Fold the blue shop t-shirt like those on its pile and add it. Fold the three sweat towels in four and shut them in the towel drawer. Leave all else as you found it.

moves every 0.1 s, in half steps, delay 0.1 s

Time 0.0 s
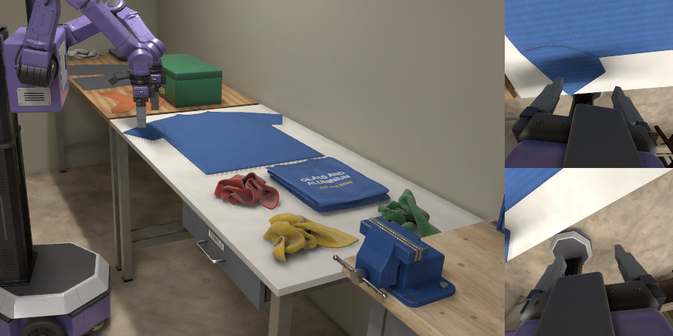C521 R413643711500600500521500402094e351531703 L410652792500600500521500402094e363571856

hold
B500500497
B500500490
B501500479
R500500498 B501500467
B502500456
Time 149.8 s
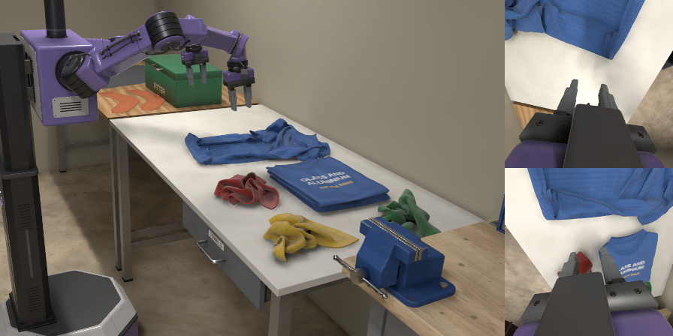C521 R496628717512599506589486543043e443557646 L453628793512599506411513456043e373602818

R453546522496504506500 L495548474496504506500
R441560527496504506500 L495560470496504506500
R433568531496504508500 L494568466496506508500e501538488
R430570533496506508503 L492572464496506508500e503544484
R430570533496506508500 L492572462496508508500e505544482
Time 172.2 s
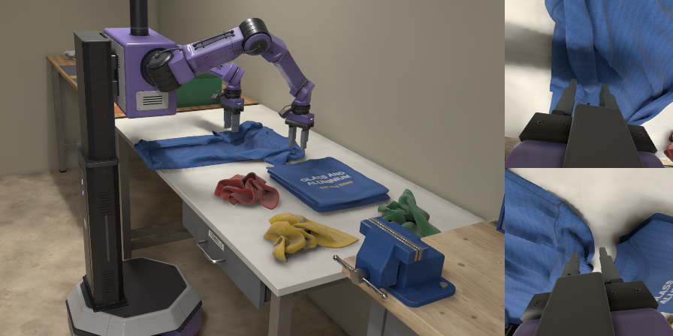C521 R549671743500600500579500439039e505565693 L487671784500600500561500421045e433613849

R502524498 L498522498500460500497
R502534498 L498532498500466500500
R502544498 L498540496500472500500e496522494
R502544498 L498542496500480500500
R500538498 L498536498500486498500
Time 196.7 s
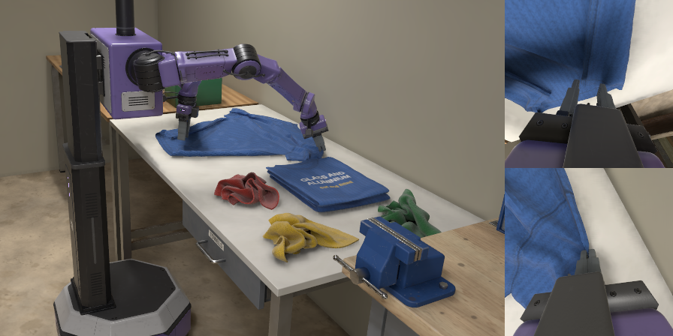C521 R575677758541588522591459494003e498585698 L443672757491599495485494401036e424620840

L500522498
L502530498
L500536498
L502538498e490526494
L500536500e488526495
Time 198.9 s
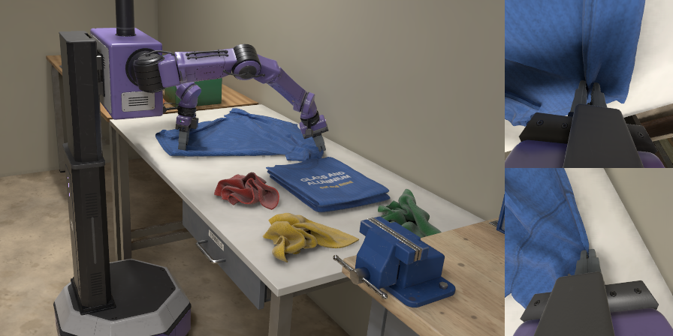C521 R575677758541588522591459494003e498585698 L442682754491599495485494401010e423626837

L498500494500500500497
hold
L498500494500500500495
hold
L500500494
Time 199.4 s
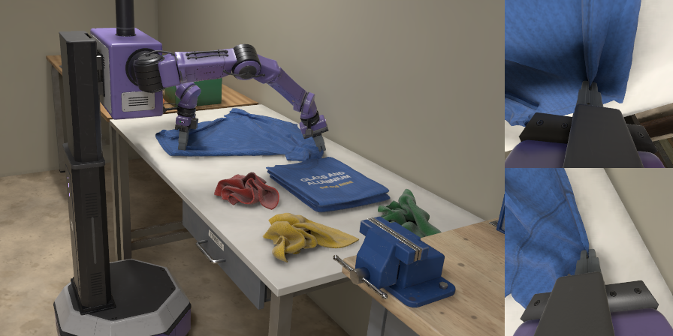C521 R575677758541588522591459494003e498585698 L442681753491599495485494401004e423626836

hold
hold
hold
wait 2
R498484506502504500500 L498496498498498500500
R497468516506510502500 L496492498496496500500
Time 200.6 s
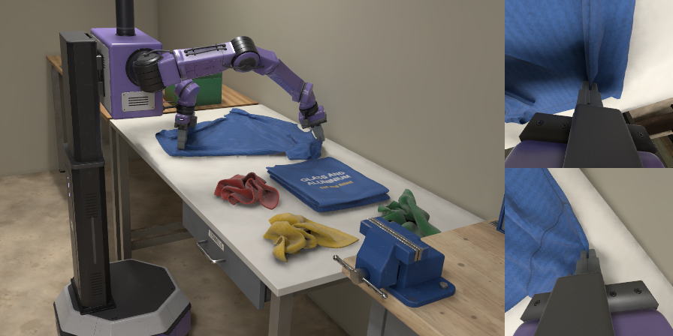C521 R573666764542588523590462480003e495577701 L441679752492599491490490401004e422626838

R486450541514524503500 L494490494492490498500
R484460543516528505500 L494492494492490500500
R484466545520530507500 L494492496492490500500
R482468547522532509500 L494492494492488500500
R480470549524532509500 L494494496492488500500
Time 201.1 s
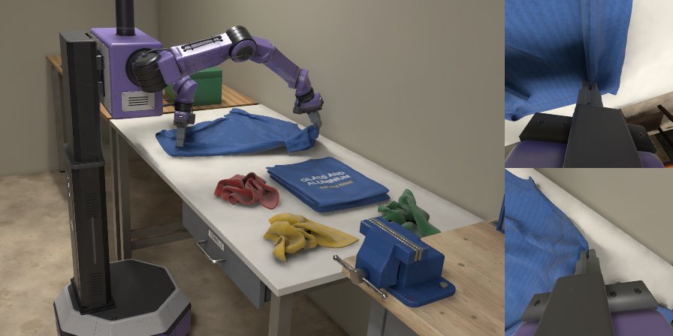C521 R570656773544586525585469458003e492572706 L440677751493599484497484401004e419626840

R480472549524532509500 L494494496492486500500
R478474551524532509500 L492494496490486500500
R478476551525532511500 L492494496490486500500e477512511
R478476551525532511500 L494496496492488500500
R478478551524532509500 L492496496492488500500
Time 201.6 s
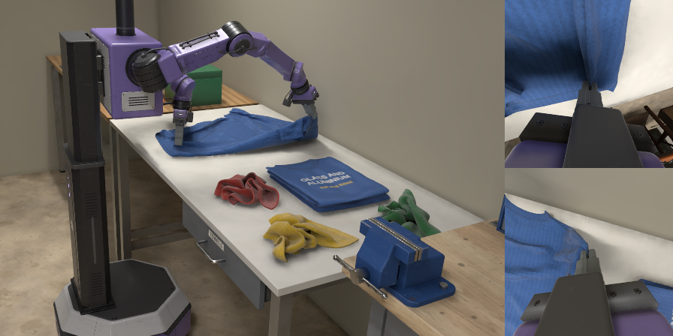C521 R565651783544585530575484435003e488569712 L439676750495597478507478403004e415628842

R478482551524532509500 L494496496492488498500
R478486549524532509500 L494496498492486500500
R476488551525532511500 L494496498492486500500
R478492547523532511500 L494498498492488500500
R478494547523532511500 L494498498490488498500
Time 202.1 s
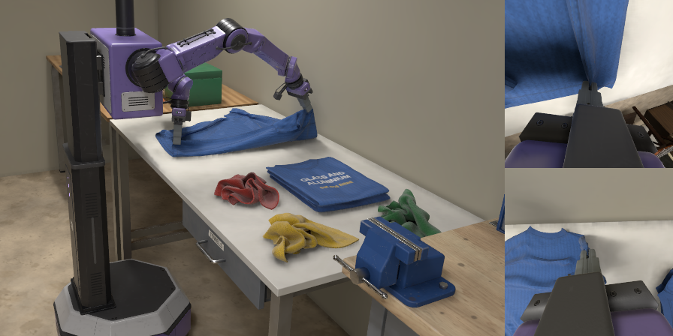C521 R561647793545582534558501418003e484568718 L437675750497596472516473405004e412629844

R478500545525532511500 L494500498490490498500
R478504545525530513500 L494500500488490499500
R478510543525530513500 L494500502488490499500
R480512541525530515500 L494500502488490499500
R480518541527530515500 L492500502488490499500e461510514
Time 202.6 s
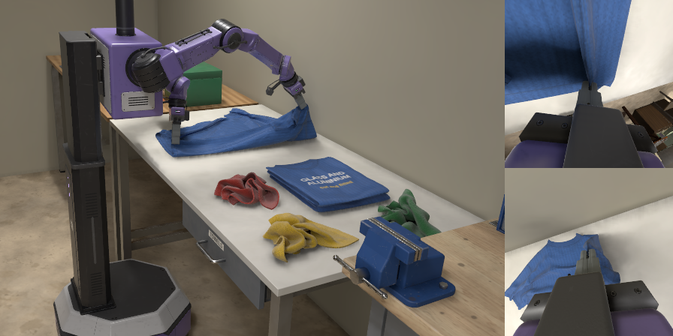C521 R556648803546581537537520409003e480570724 L436675750500594465522465409004e405630848

R480520541527530515500 L492500502488490501500e459510514
R480524541527530515500 L492500504488490501500
R480526541525528515500 L492500504488490499500
R480528541525528513500 L492502504488490499500
R480530543525528513500 L494502504488488499500
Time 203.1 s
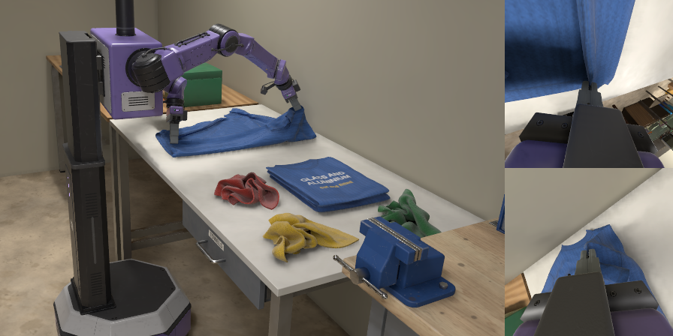C521 R552653811546579542514540410003e478576730 L435675751504590457528458414004e397631850

R478532543525530515500 L494502504486490499500
R478534543527528515500e491540518 L494502504486490499500
R476538543527528515500e495544514 L496504504484490497500
R476544543527526515500 L496506504482488497500
R476552543527524517500 L496508504480488497500
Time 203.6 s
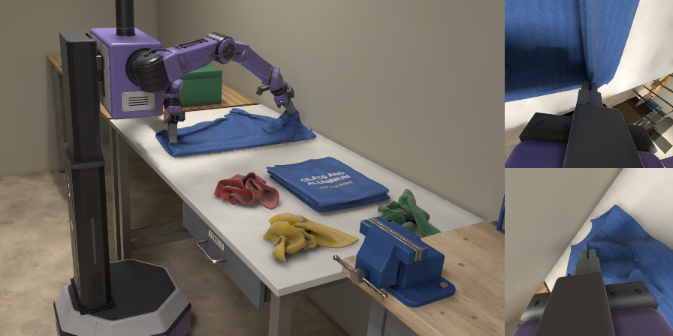C521 R547660820546575546491556418003e475585734 L434676751508585449534449421004e387631853

R476556543527522517500 L496510504480488495500
R482550537523520515500e496574506 L496508504482490497500e462492508
R485540529517516511500e498564500 L498506504486492497500e460494506
R493524516 L498504502
hold
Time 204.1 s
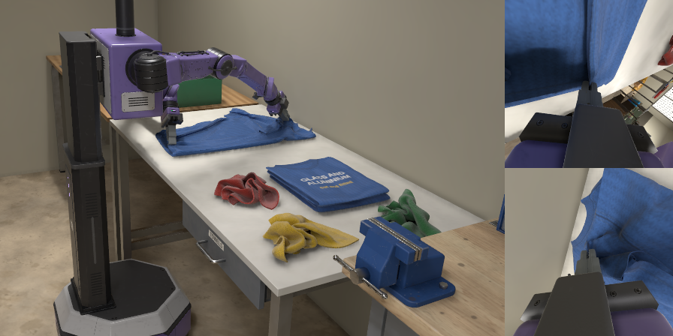C521 R543670828546573551472566430003e474598736 L433677752514578439538439431004e378629855

hold
hold
hold
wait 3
R502502496 L502500498498500500500
R506504492498502498500 L502502496
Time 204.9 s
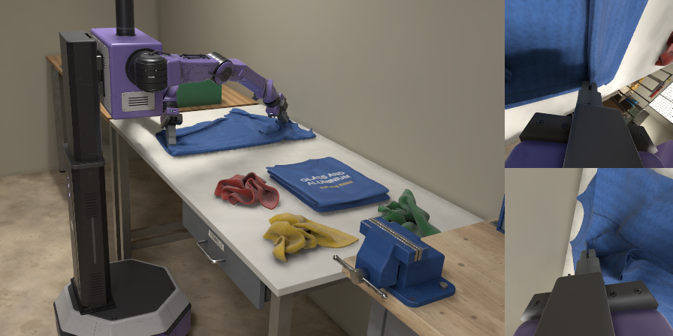C521 R543671828546572551472567431003e474599736 L433678752515578439538438431004e377629855

R509508486494504496500 L504502494496500498500
R509510482492504496500 L502504492496500498500
R509512480490504496500 L504504492496500496500
R511512477490504496500 L504504492496500496500
R511512477490504496500 L504502492496500498500
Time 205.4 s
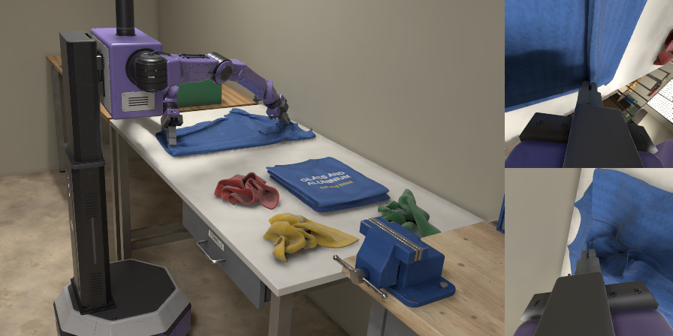C521 R545673825548574547471564429003e474599736 L433678751516576437537436433004e377630855

R513512479490504496500e502512494 L504504492496500498500
R511512479490504496500e504512496 L504504494496500498500
R513512479490504496500e504516494 L504504494494500498500
R509512482490504496500 L504502494
R507508486 L502502494496500498500
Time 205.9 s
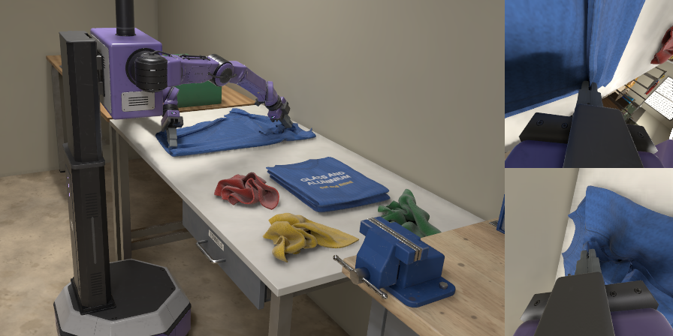C521 R547675821551576540471560425003e474602735 L434679750517574434536433435004e377631854

R504504492
hold
hold
hold
hold
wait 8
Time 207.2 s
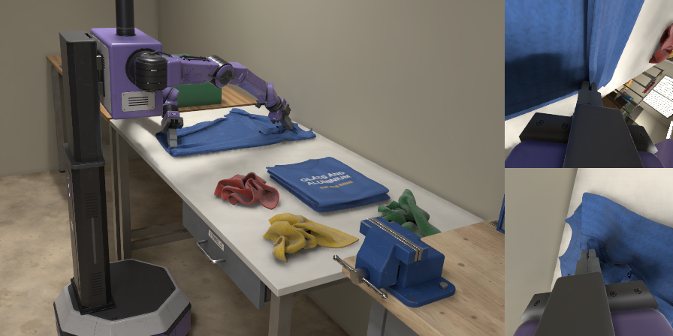C521 R548676820552576538471558424003e474602735 L434679749517573433536432436004e377631854

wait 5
R493490524500496500518 L498494504500502506513
R501486520500498500531 L496490510503504514524
R505480514500500500500 L495484522507508520500
R506474500e516480493 L493482530513510521500
R492462494 L492476538521510519500
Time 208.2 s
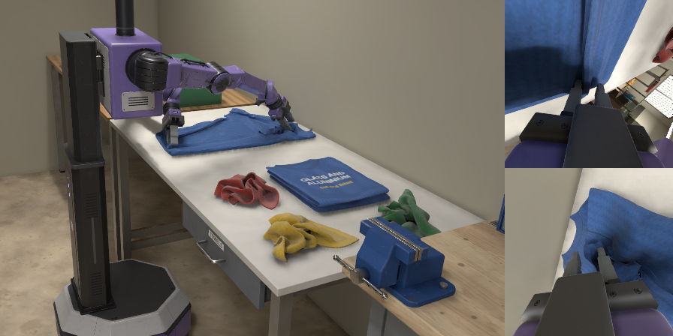C521 R548673822552576538471558424034e472607736 L434677752509576435539438432028e380629855

R477450485 L490472543527510515500
R471444479498498500500 L490472547530512509500e530474509
R473448477494496502500 L494472546532516502503
R477450481490494502500 L504472546532518498500
R481450485490492502500e509442482 L512472547532518498500
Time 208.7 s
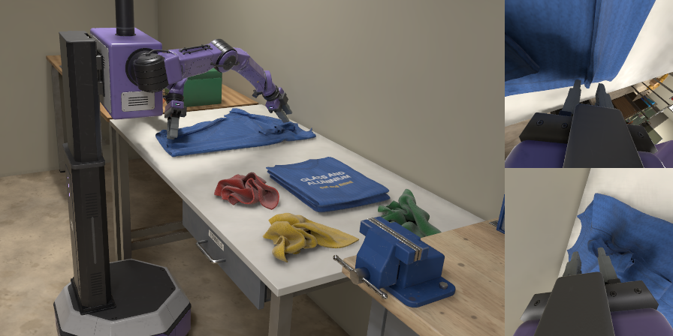C521 R544664819552577538472557423034e477588733 L432672760499587450537454419031e385624857

R485450487490490502500 L518472547532518498500
R488450491490490502500 L520472545532516498500
R490458492492492502500 L520476537528514499500
R494468496494496502500 L517482527522512499500
R498482496496498502500 L511490517
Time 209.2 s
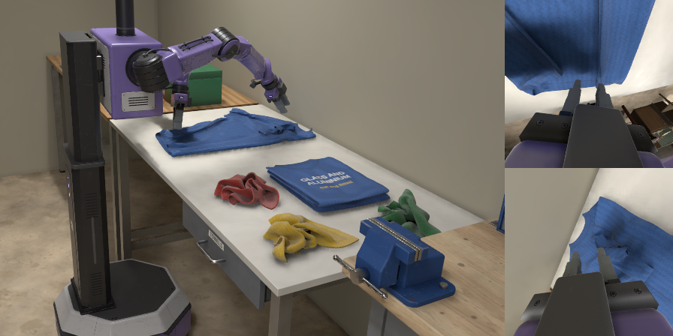C521 R541654817548580536477551417034e479577729 L436666770495596471525473407031e396617858

hold
R500498500
hold
hold
hold
R491496488496496500500 L499494518502504498500
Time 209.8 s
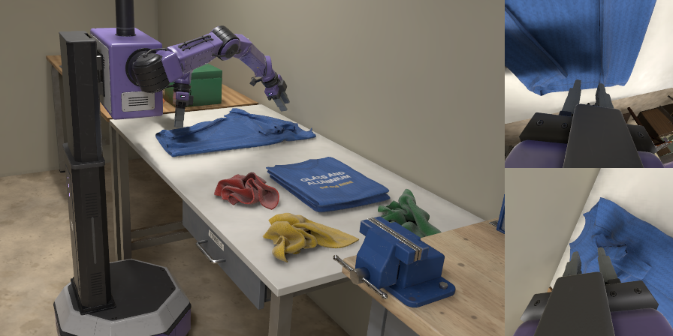C521 R541653817548581535476550417034e479576728 L437665771495596474524476406031e397616858

R483492477492490502500 L496490542506508498503e465488516
R470486463488486503500 L493482570508512496500
R460484456484482505500 L490478589510514496500
R452484452482480505500 L493476598512518493500
R448484450480478505500e508450458 L497476602512518493500
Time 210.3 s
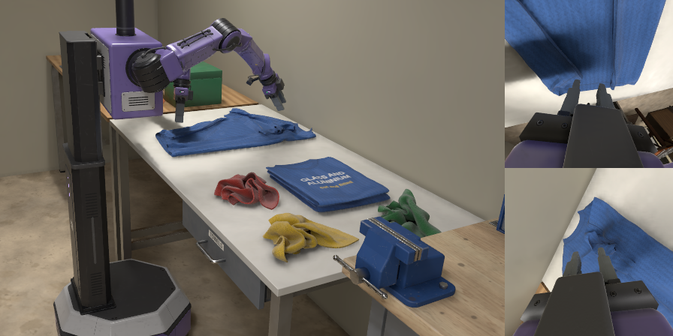C521 R535650810543584533484543411034e480567723 L435662784496598479516480403034e386610862

R444488453480478507500 L503478602512518493500
R442490453480478507500 L507482600512518493500
R438494455482478507500 L511486598512518493503
R434496457482476507500 L515490597512518493500
R430498461482474507500 L519492595512518495500e458484500
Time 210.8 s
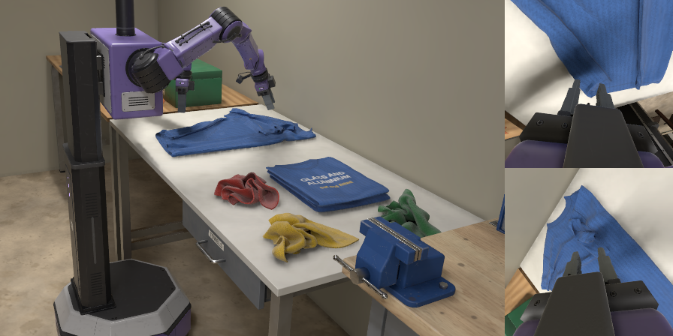C521 R523648801535589528498530405034e480558716 L437658805499599487502487401034e371602864

R426500464482472507500 L523496593510518496500e466492498
R420504466482470509500e505482472 L528500591510516496500
R416506468483470511500e505486474 L532500591508516496500
R410508470483468511500e505490478 L538500590508514498500
R409510472483468511500e501490484 L542498590508514498500
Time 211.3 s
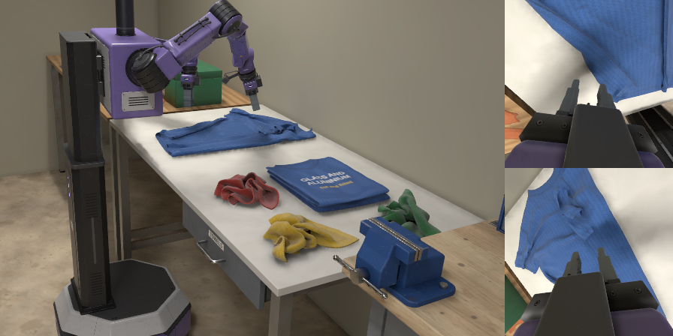C521 R506649793525594523517519403034e480553710 L443658824501600493489493401037e366601864

R403512477483468511500e500492492 L546500590508514498500
R401514479485468511500e498494496 L550500592508516496500
R399514481485468511500e496496502 L554500591508516496500
R399516481485468511500e494500506 L556498591508516496503
R399516483484468509500e495502512 L556498587508516496500
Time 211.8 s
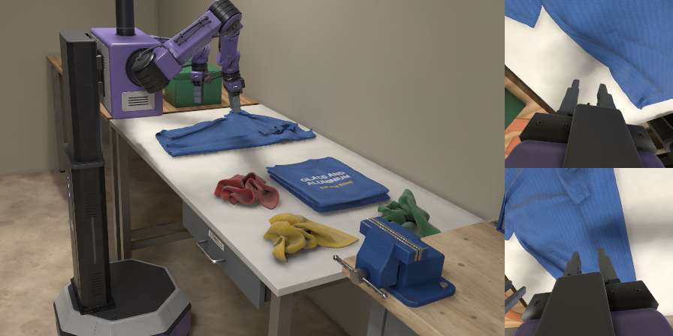C521 R486651789514598516538510408034e480552709 L453658843502600498478498402040e370602864

R399518483484468509500e495506516 L558498587508514496500
R399518485485468511500 L558500585508514496500
R401520485483468511500 L558500583508514496500
R403520487485470511500 L558502583508514496500
R407522488488472509500e491514528 L558504581506512496500
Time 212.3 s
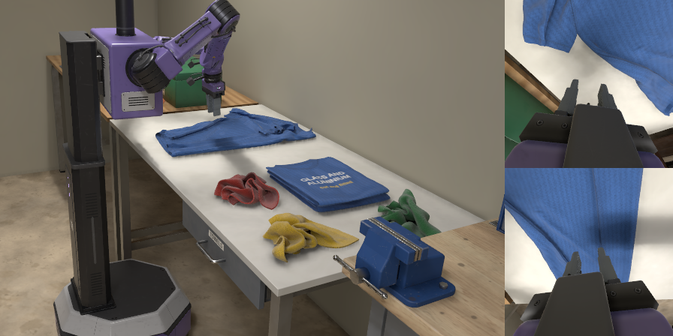C521 R465655785504600507557503418034e478553714 L465658861504600502468503405040e379604864

R409528490490474508500e493520530 L558510579506512494500
R410534492492476508500 L560518577506510494500
R410542496492476510500 L560526575506510494500
R410546500492476510500 L560534573506510494500
R410552502492476510500 L562540573506510492500e561526481
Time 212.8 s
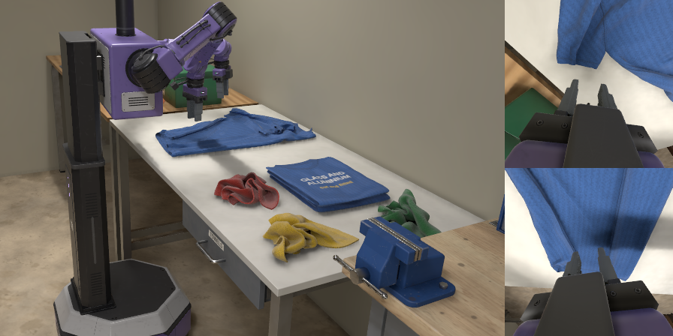C521 R446663784497600501571502430034e475558722 L477662878508600504461507408040e390607862

R412552502492476508500 L561542569506510492500e563526477
R426546502494480508500 L551536558506508494500e557524477
R442536503496484506500 L540528544
R466520502 L523516525
L513506511502502498500
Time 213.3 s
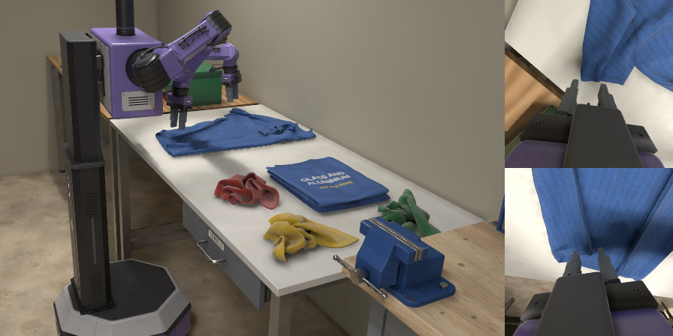C521 R432672785493600496580503440034e471565731 L486669889511599506456511411040e401611858

hold
hold
hold
hold
R502506500e508514500 L504508498498498502500
R502512500e514522499 L506516498496496506500
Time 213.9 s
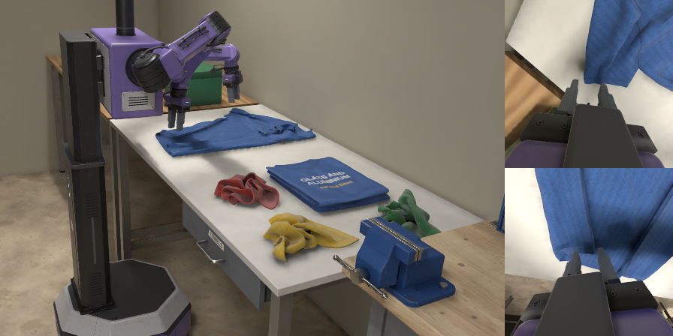C521 R432672785492600496580504440034e471565731 L487669890512599507456511411040e402611858

R502520500e516530501 L508526496494494510500
R502524502e514530503 L508534496493494512500
R502528502500498500500e510532506 L506538494493494514500
R500528500e512534503 L504540494493494514500
R498530498e510534504 L502540496494496510500
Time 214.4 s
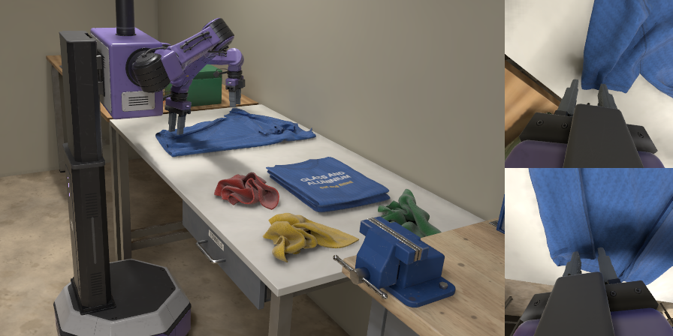C521 R432677785492600496580504441034e474572732 L488676889503600502459503409040e411612853

R500528498e512534501 L502538496
R500524500e510530502 L502532498
R500518500e510526500 L500524498
R500512500e506516500 L500514500
Re504510500
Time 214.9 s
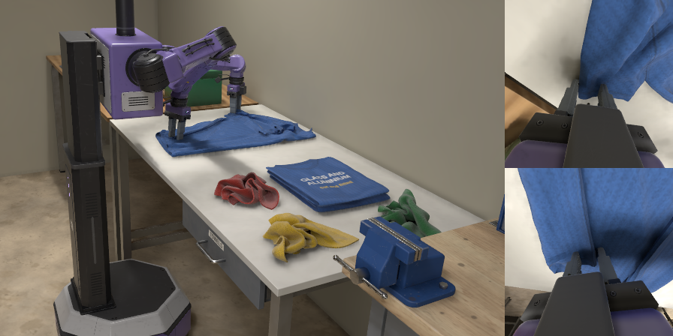C521 R432681785492600496581504441034e476578732 L488682888501600500460500408039e415614850

hold
hold
hold
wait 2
R498500502500500500497 L498502498500498500495
R496500502500500500492 L498502496500498500490
